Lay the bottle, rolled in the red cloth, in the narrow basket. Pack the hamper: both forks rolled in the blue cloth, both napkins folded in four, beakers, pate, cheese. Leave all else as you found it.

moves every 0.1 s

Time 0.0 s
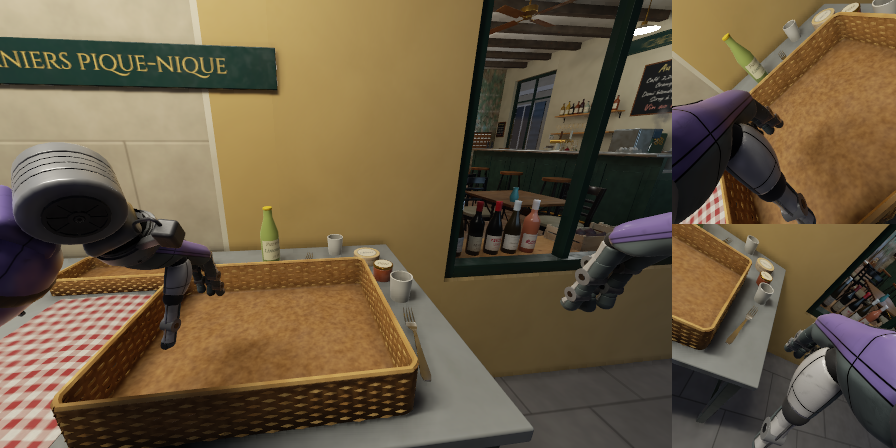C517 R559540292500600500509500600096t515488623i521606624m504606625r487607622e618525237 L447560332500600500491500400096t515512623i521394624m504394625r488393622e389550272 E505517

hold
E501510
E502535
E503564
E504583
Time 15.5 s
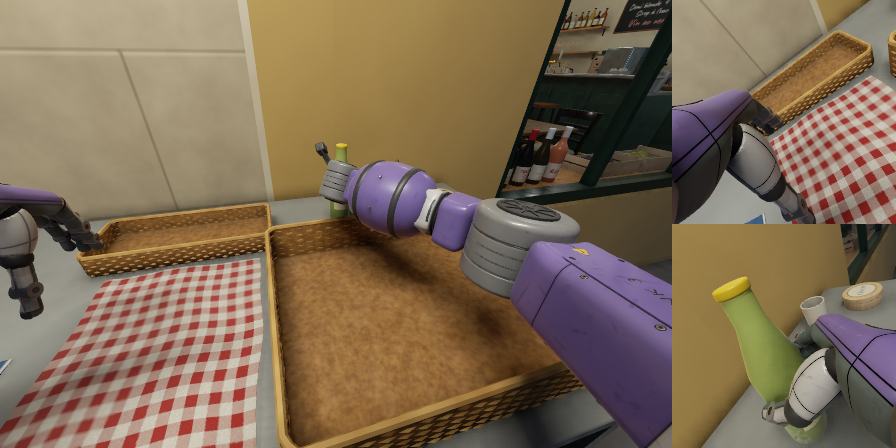C531 R501572412457556571585499552050t517515624i520579625m503580625r487580621e548545308 L415554310500600500524500403096t515512623i521394624m504394625r488393622e380544235 E486532

Rt501540487i500477495m501486497
Rt500536489i500479496m501488497r501495500
Rt499533491i499482497m501489498
Rt499530492i499484497m501490498r501496500
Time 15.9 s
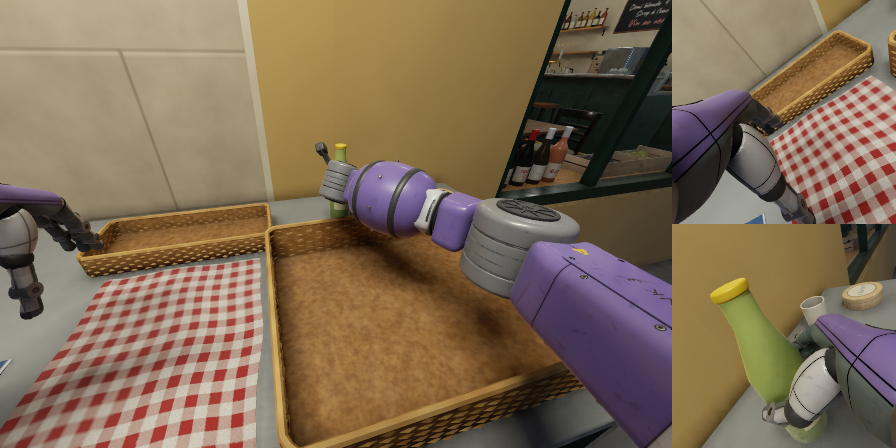C531 R501572412457556571585500552050t516515624i521579625m504580625r487580622e548545308 L415554310500600500524500403096t515512623i521394624m504394625r488393622e380544235 E486532

Rt499529493
Rt499528494i500485498
Rt500536491i500481497m500489498r500495499
R500498500t502544485i499476495m500486497r500494499
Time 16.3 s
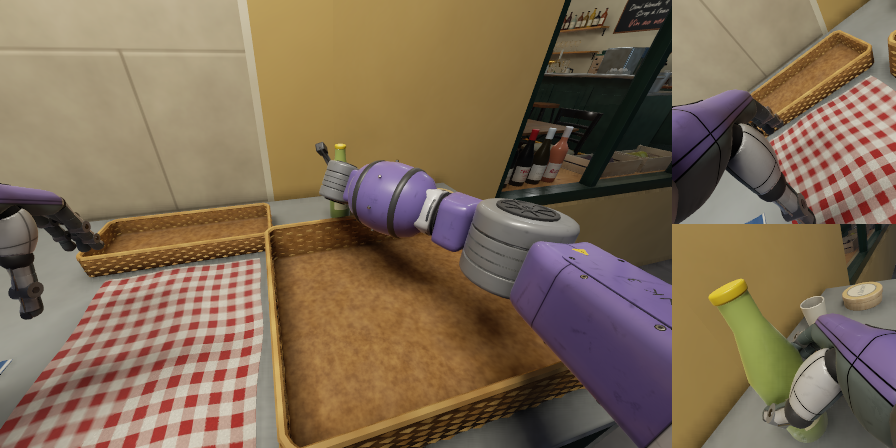C531 R501572412457557571585500552050t515514624i521579625m504580625r487580622e548545308 L415554310500600500524500403096t515512623i521394624m504394625r488393622e380544235 E486532

R500495500t502546484i499476494r500493499
R500491500i499475494m500485497
R500486500r501493499
R500481499
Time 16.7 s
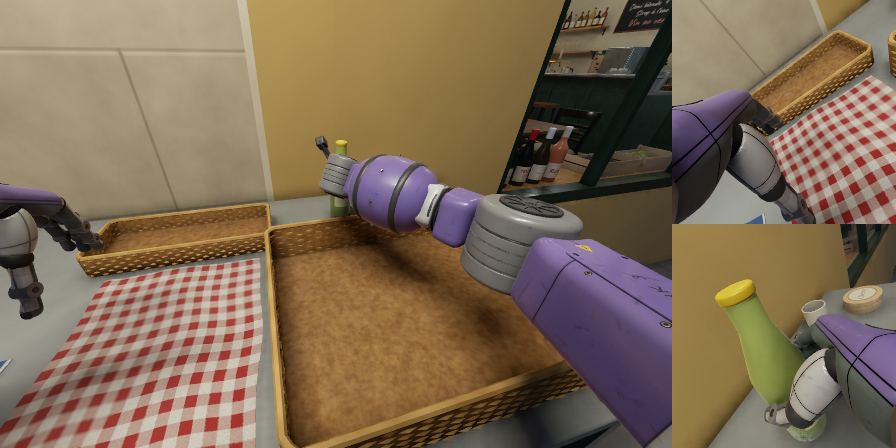C531 R501568412457557571585500552050t513515624i521578625m503580625r487580622e548544308 L415554310500600500524500403096t515512623i521394624m504394625r488393622e380544234 E486532

R501477497
R501473496
R501471495e505484501
R501470493e506483501
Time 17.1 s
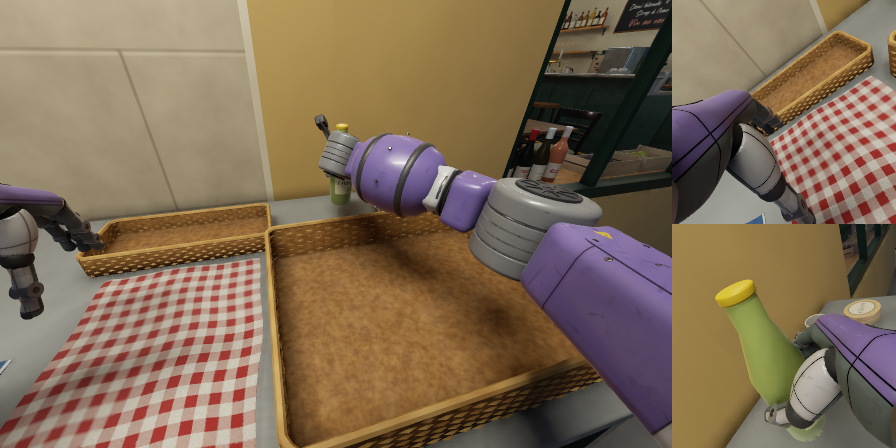C531 R501558411457556571585500552050t513515624i521578625m503581625r487580622e550539308 L415555310500600500524500403096t515512623i521394624m504394625r488393622e380544234 E486532

R502468492t505546483m501485496e508484500
R502469493e507485499
R502469492
R501471489
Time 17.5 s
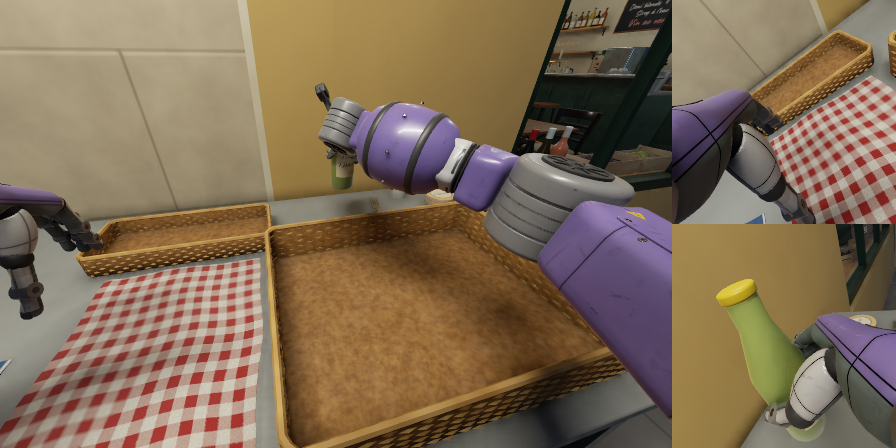C531 R502545407457556571585500552049t514515624i521578625m503581625r487580622e553532308 L415555310500600500524500403096t515512623i521394624m504394625r488393622e380544234 E486532

R501474485499499499500
R500481479498496495500
R498487472496493490500
R497494467495492487500t505545484e517489496
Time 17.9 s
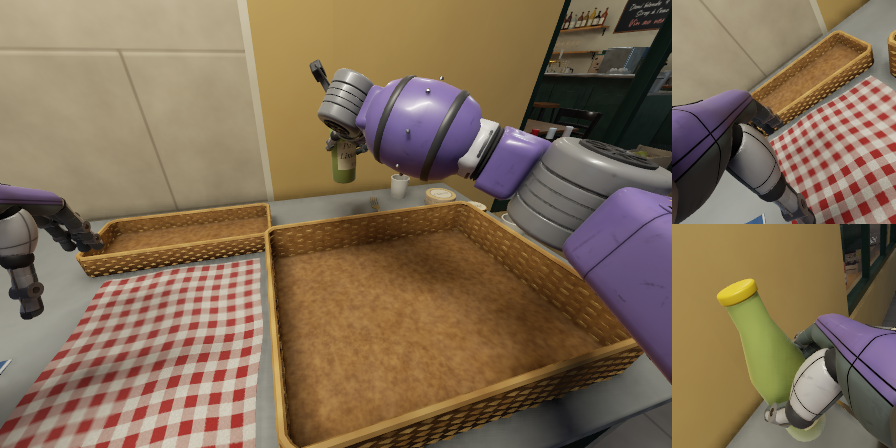C531 R502538397458563565581494558049t514515624i521578625m503581625r487580622e558529307 L415555310500600500524500403096t515512623i521394624m504394625r488393622e380544234 E486532

R496496464494491486500e516490496
R496497462494491486500e514489496
R496499461494491486500e513492496
R496497462494492487500e510489496
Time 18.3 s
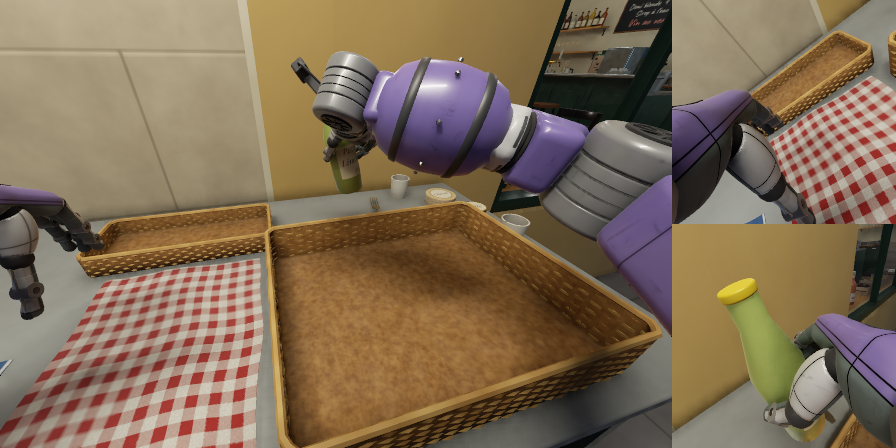C531 R500538381465576555571483569049t515515624i521578625m503580625r487580622e565525306 L415555310500600500524500403096t515512623i521394624m504394625r488393622e380544234 E486531

R496498462494492487500
R496497463494492487500
R496497462494491487500
R495498462494491486500e501487497
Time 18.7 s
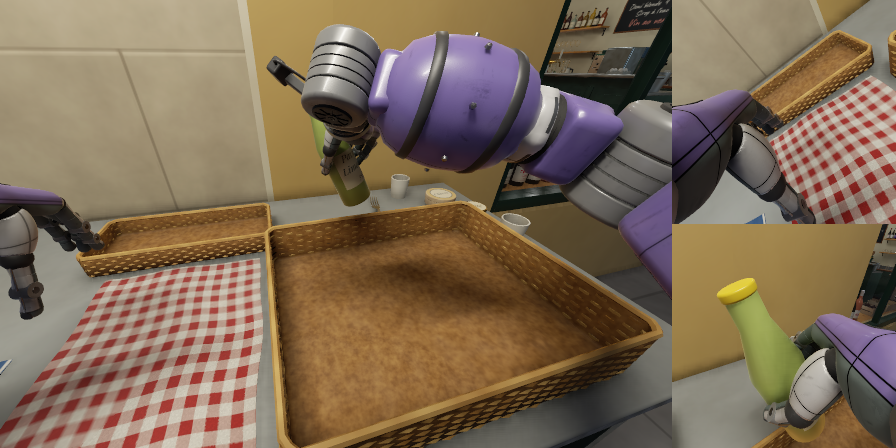C531 R499538364475586544558477578049t515515624i521578625m503580625r487580622e568521304 L415555310500600500524500403096t515512623i521394624m504394625r488393622e380544234 E486532

R495498463494491486500e500486497
R495498463494492487500e498489498
R496498465495492488500e496489498
R497498477497495492500
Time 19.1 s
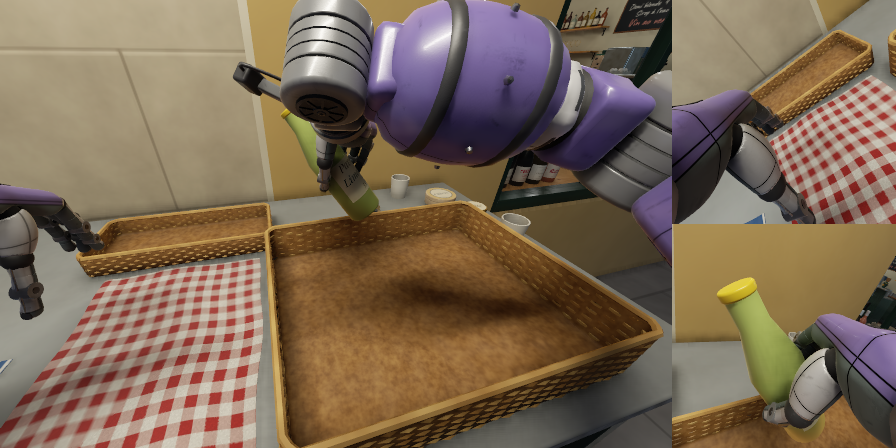C531 R497538349486592536543473586050t515515624i521578625m503580625r487579621e567515303 L415555310500600500524500403096t515512623i521394624m504394625r488393622e380544234 E486532

R499498492
hold
R500499500499500500500
hold
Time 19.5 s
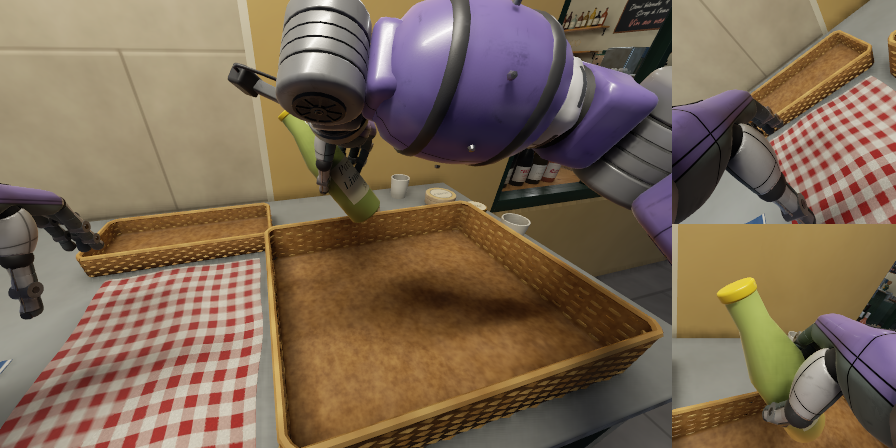C531 R497538348487593535543473586049t516515624i521578625m503580625r487579621e567515303 L415554310500600500524500403096t515512623i521394624m504394625r488393622e380544234 E486532

hold
B498503500
B495508500
B492514500
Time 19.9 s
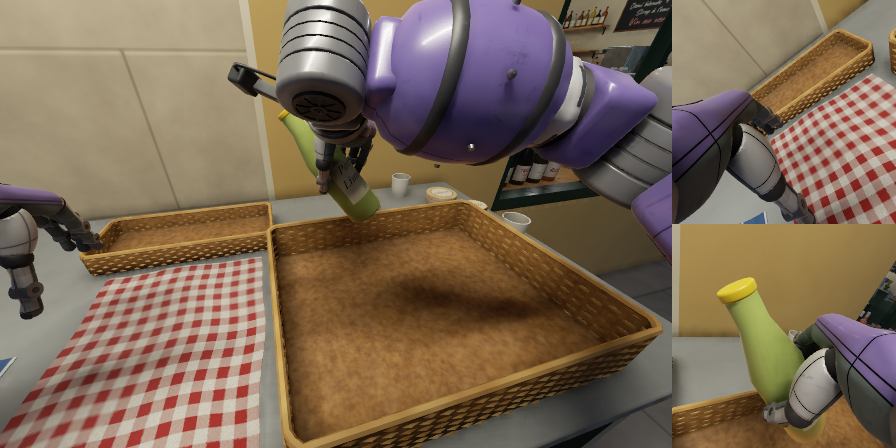C531 R497538348487593535543474586049t516515624i521578625m503580625r487579621e567515304 L415554310500600500524500403096t515512623i521394624m504394625r488393622e380544235 E486532

B489519500
B486524500
B484528500
B482532500
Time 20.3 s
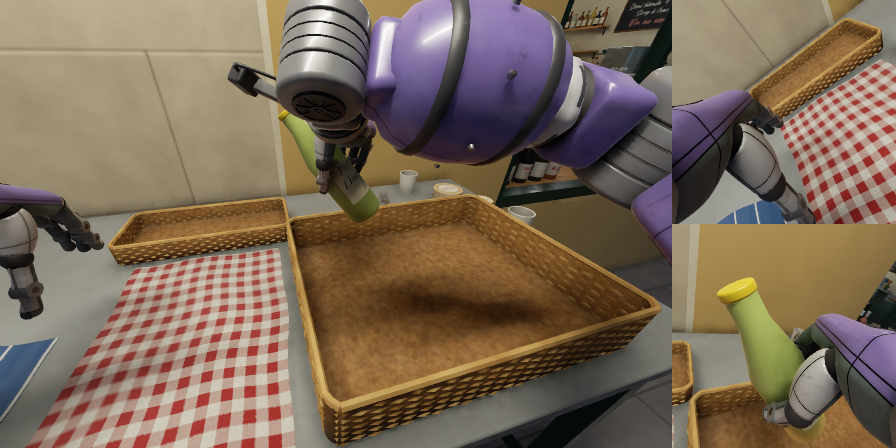C531 R497538348487593535543474586049t516515624i521578625m503580625r487579621e568515304 L415554310500600500524500403096t515512623i521394624m504394625r488393622e381544236 E486532

B480534500
B479535500
B479535500
B480535500
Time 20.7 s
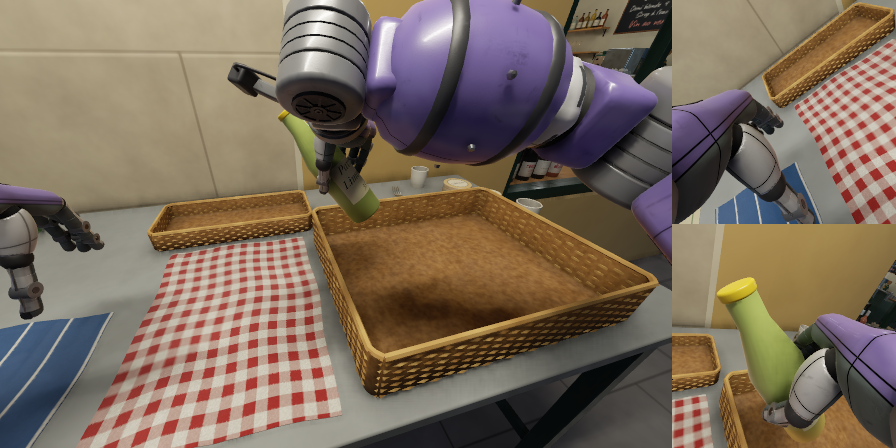C531 R497538348487593535543474586049t516515624i521578625m503580625r487579621e568515305 L415554310500600500524500403096t515512623i521394624m504394625r488393622e382544236 E486531

Rt502546484 B480535500
B481533501
B483530500
B486525500
